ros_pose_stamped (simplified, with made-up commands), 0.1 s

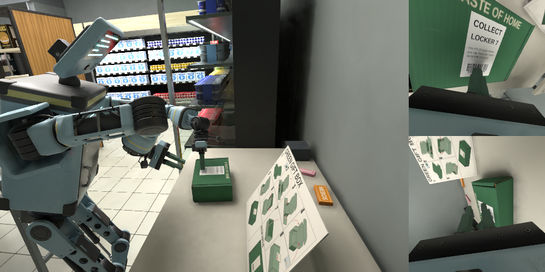R 445 -83 172, 85 -18 -49, -48 10 -87, 20. L 545 3 96, -9 -43 -90, -17 -88 43, 0. Base. Camera 435 -924 604, 13 93 -35, 98 -17 -7
right_pose: {position: {x: 0.4455, y: -0.0832, z: 0.1722}, orientation: {x: -0.545, y: 0.670, z: -0.391, w: 0.318}}
right_gripper: {position: 0.0201}
left_pose: {position: {x: 0.5453, y: 0.0035, z: 0.0955}, orientation: {x: 0.970, y: -0.095, z: -0.024, w: 0.222}}
left_gripper: {position: 0.0000}
base: {forward: 0.0000, left: 0.0000, turn_left: 0.000}

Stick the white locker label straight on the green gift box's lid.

right_pose: {position: {x: 0.4459, y: -0.0838, z: 0.1719}, orientation: {x: -0.544, y: 0.671, z: -0.391, w: 0.317}}
left_pose: {position: {x: 0.5461, y: 0.0021, z: 0.0941}, orientation: {x: 0.970, y: -0.095, z: -0.025, w: 0.222}}
base: {forward: 0.0002, left: 0.0001, turn_left: 0.000}
